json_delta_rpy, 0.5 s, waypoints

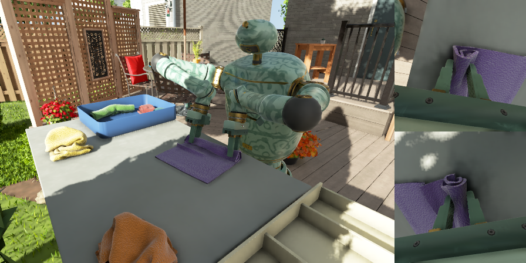R 437 -71 821, 31 5 -95, -93 -19 -32, 23. L 395 112 822, 27 15 -95, 94 17 29, 25. Base. Camera 975 620 1232, -58 -72 -39, -78 62 1

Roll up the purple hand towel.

{"right": {"position": {"x": 3.5, "y": 0.3, "z": 0.0}, "rotation": {"roll": -0.1, "pitch": -1.1, "yaw": 0.2}, "grip": 0.16}, "left": {"position": {"x": 5.3, "y": 1.6, "z": -0.7}, "rotation": {"roll": 0.3, "pitch": -1.0, "yaw": -0.1}, "grip": 0.15}, "base": {"forward": 0.0, "left": -0.1, "turn_left": 0.0}}
